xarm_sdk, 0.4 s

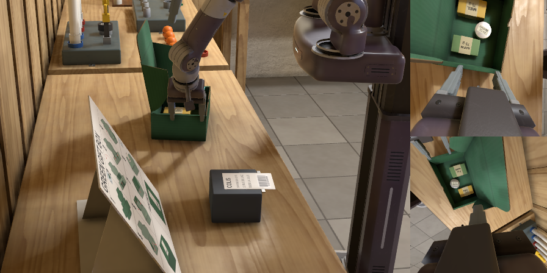R 503 -63 1108, 23 6 -97, 97 -10 22, 0. L 443 128 887, 0 -44 -90, -100 1 0, 71. Base. Camera 321 1755 1568, 4 -91 -42, -100 -5 2
right.set_servo_cartesian([503.0, -63.2, 1108.2, 167.0, -4.8, 85.2])
right.set_gripper_position(0)
left.set_servo_cartesian([442.6, 127.9, 886.6, -179.9, -26.2, -90.4])
left.set_gripper_position(643)
base.move(0.0, 0.0, 0.0)

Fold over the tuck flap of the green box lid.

right.set_servo_cartesian([523.1, -54.0, 1130.2, 167.0, 0.6, 90.2])
left.set_servo_cartesian([440.1, 128.3, 875.4, -180.4, -25.1, -90.4])
left.set_gripper_position(648)
base.move(0.1, 0.1, 0.0)
